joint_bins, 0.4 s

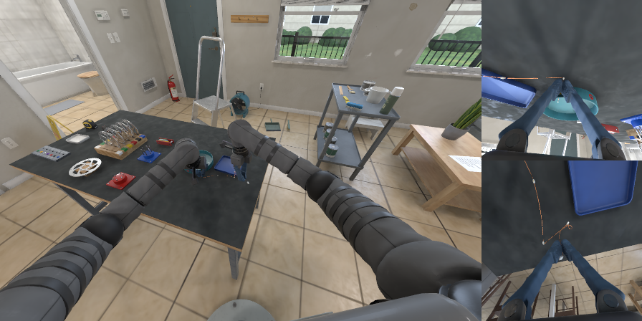R joints 60 14 -55 74 104 -136 41, 600 -95 65, -3 -4 -100, 83 -56 0, 0. L joints 52 16 -52 75 65 -98 -116, 695 104 24, 39 -5 -92, 13 99 0, 0. Camera 102 -13 633, 73 -11 -67, -15 -99 0

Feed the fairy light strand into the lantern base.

128 128 128 128 128 128 128 0 128 128 128 128 128 128 128 1
